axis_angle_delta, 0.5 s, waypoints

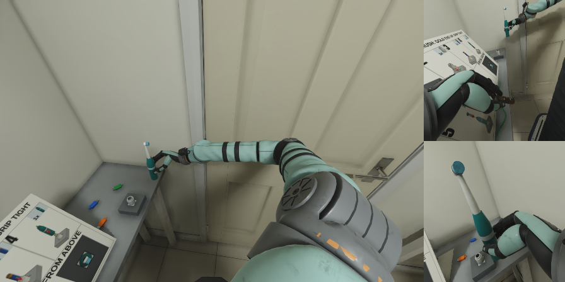R 515 -213 179, 11 89 -44, 99 -13 0, 20, tips 12 23 104, 17 56 105, 3 56 105. L 223 258 137, -19 -46 -87, -89 45 -5, 7, tips 13 -29 105, 20 -48 105, 6 -49 105. Base. Camera 55 -60 678, 54 -55 -64, -71 -71 1

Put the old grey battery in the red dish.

right position: 0.0 -0.1 0.0; gripper: 0.6; thumb: 0.3 2.6 -1.0; index: 0.0 -1.8 -0.6; middle: 0.1 -0.8 -0.3
left position: -6.4 10.6 -3.0; rotation: -0.47 0.23 0.85 10.9; gripper: 0.0; thumb: 0.1 -0.9 -0.2; index: -0.1 0.4 -0.1; middle: 0.0 0.4 -0.2
base: 0.0 0.0 0.0
